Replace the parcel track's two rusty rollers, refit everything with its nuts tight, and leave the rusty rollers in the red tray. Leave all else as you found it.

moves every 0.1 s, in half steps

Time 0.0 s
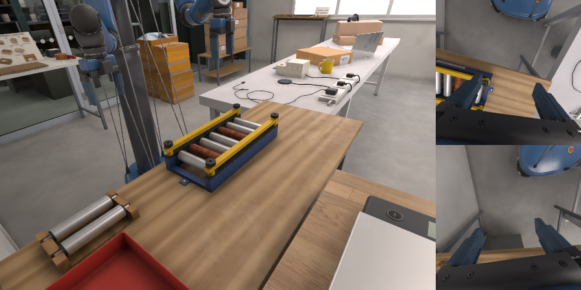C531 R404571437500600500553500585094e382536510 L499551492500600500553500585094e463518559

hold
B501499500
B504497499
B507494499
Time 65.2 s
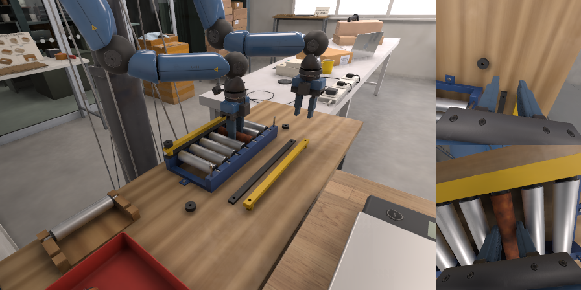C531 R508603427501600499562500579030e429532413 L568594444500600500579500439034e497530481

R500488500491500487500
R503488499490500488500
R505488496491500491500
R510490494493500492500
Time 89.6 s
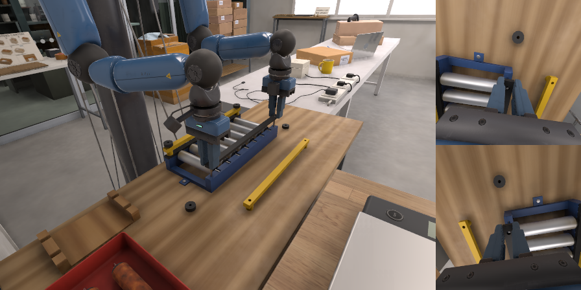C531 R489592371500600500421500562017e416535404 L543592440500600500579500439017e479535488

hold
hold
hold
R504502500 L503502499
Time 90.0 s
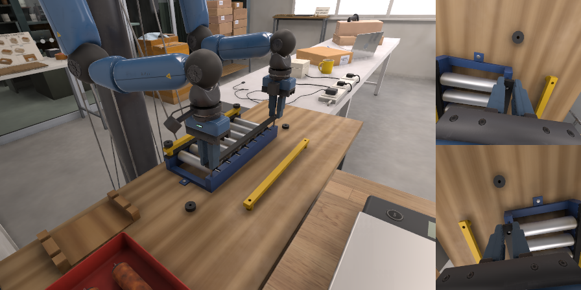C531 R489592371500600500421500562017e416535404 L543592440500600500579500438017e479535488

R505504498 L505506498
R506504501
L506506501
R505504503 L505506503
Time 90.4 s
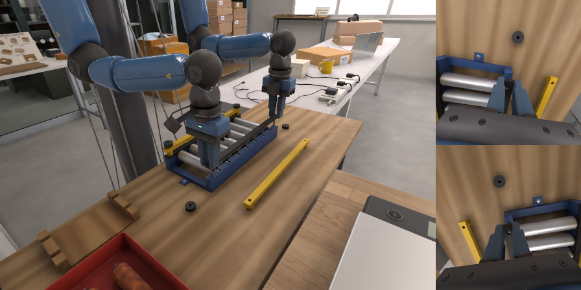C531 R489592371500600500421500562017e417535403 L543592440500600500579500438017e479535487

R504504505 L504506505
R502504505 L502506505
R499504506 L500506504
L498506504
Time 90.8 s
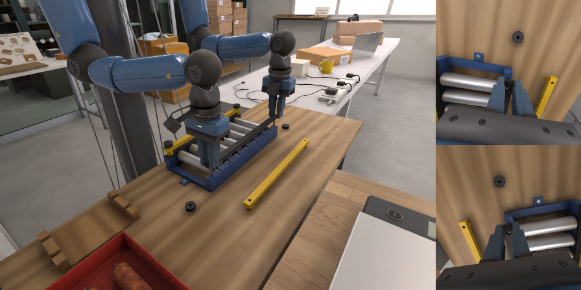C531 R489592371500600500421500562017e416535404 L543592440500600500579500438017e479535488

R498504504 L496506503
R496504503 L497506501
R497504501 L496506500
R498504499 L496506498
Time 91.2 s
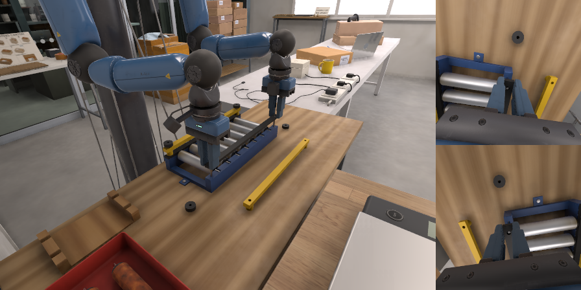C531 R489592371500600500421500562017e416535404 L543592440500600500579500438017e479535488

R499504497 L499506497
R502504496 L502506496
R504504497
R505504498 L504506497
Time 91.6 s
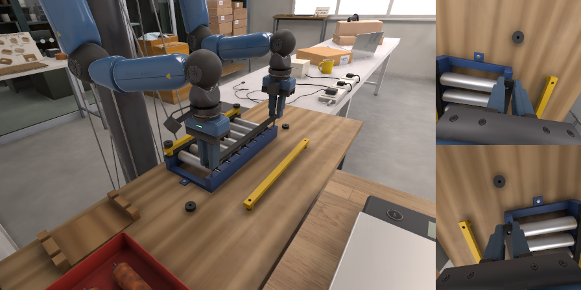C531 R489592371500600500421500562017e416535403 L543592440500600500579500439017e479535487

L505506498
R504504500 L503506499
R502504501 L502506501
hold
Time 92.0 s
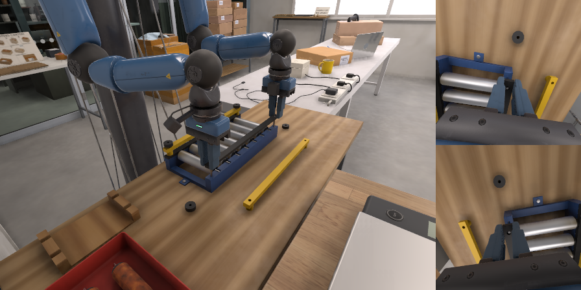C531 R489592371500600500421500562017e416535403 L543592440500600500579500438017e479535487

hold
R502506501
hold
R502510501 L502510501
R502514501 L502514501
R502518501 L502520501
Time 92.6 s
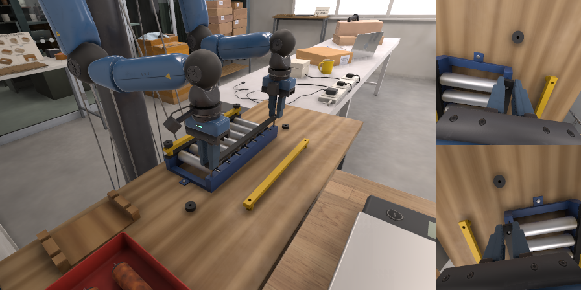C531 R489592371500600500421501562017e416535403 L543592440500600500579500438017e479535487

R502500501 L503502499
hold
hold
hold
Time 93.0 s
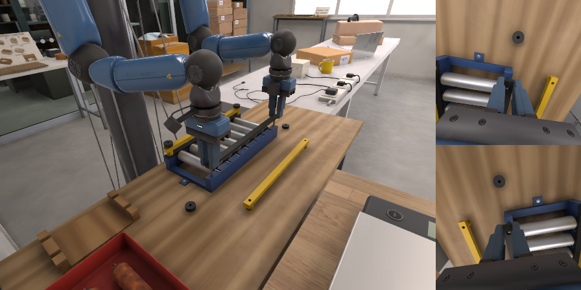C531 R489592371500600500421500562017e416535403 L543592440499600500579501438017e479535488

hold
hold
R504502500 L503504499
R505504498 L505506498
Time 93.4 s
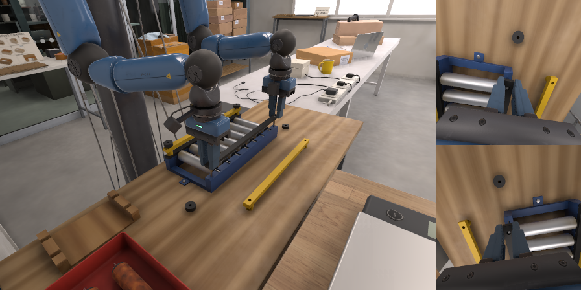C531 R489592371500600500421500562017e416535403 L543592440500600500579500438017e479535487

R506506501
L506506501
R506506505 L505506503
R504506506 L504506505
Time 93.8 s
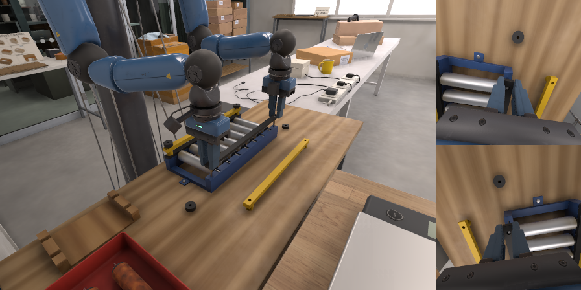C531 R489592371500600500421500562017e416535403 L543592440500600500579500438017e479535487

L502506505
R499506506 L500506504
L498506504
R498506504 L496506503
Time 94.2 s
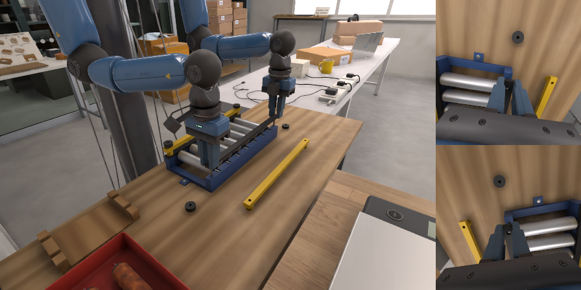C531 R489592371500600500421501562017e416535404 L543592440500600500579500438017e479535488

R496506503
R497506501 L496506500
R498506499 L496506498
R499506497 L499506497
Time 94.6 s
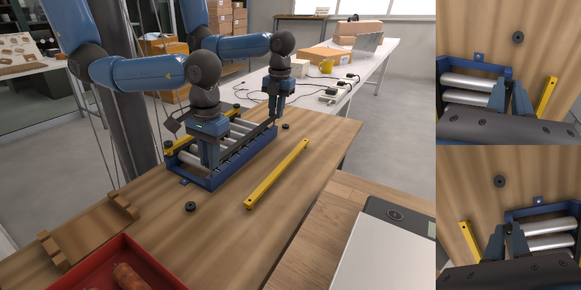C531 R489592371500600500421500562017e416535404 L543592440500600500579500439017e479535488

R501506498 L502506496
R504506497
R505506498 L504506497
L505506498
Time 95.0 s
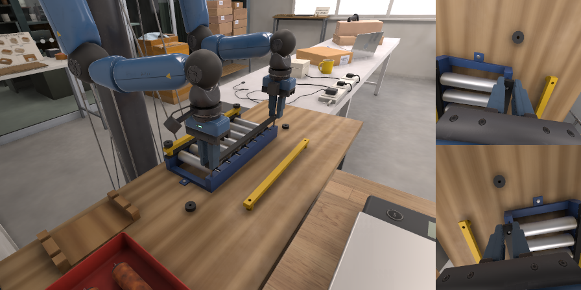C531 R489592371500600500421500562017e416535403 L543592440500600500579500438017e479535487

R504506500 L503506499
R502506501 L502506501
R501506503
L500506500
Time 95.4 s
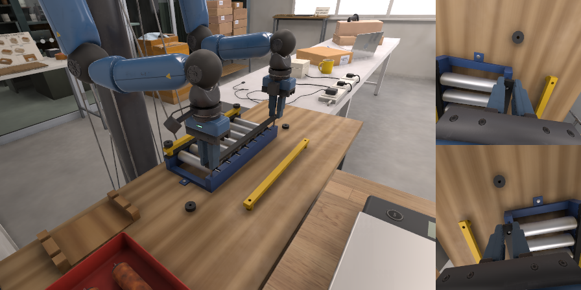C531 R489592371500600500421500562017e416535403 L543592440500600500579500438017e479535487

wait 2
R502506501
L502508501
R502510501 L502512501
R502514501 L502516501
R502520501 L502520501
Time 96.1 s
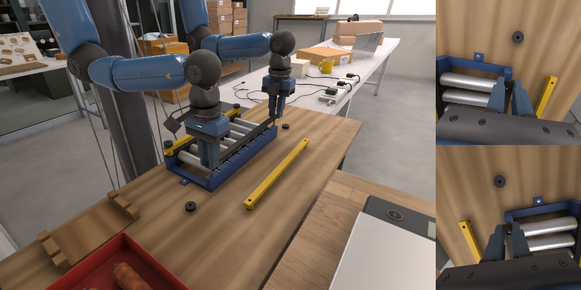C531 R489592371500600499421501562017e416535403 L543592440500600500579500438017e479535487

R503500499 L503502499
hold
hold
R502500501
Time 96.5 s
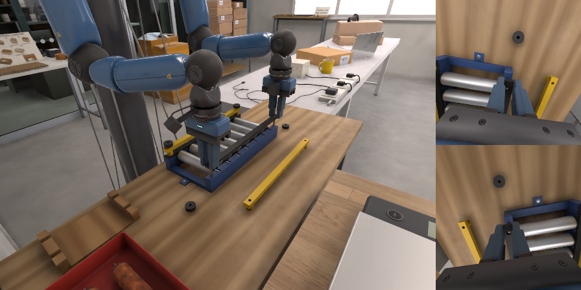C531 R489592371500600500421500562017e416535403 L543592440499600500579501438017e479535487

hold
hold
R504502500 L503504499
R505504498 L505506498
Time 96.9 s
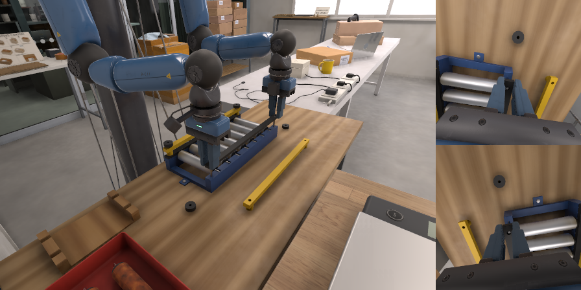C531 R489592371500600500421500562017e416535403 L543592440500600500579500438017e479535487

R506506501
L506506501
R505506503 L505506503
R504506505 L504506505
